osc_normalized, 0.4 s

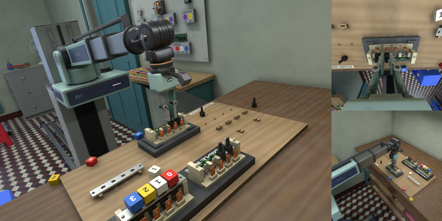R 718 28 93, 0 1 -100, 0 -100 -1, 13. Base. Camera 1196 -319 352, -76 53 -38, 62 77 -15

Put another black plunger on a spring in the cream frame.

[-0.006, 0.028, 0.112, -0.001, -0.002, -0.014, 0.73, 0.000, 0.000, 0.000]
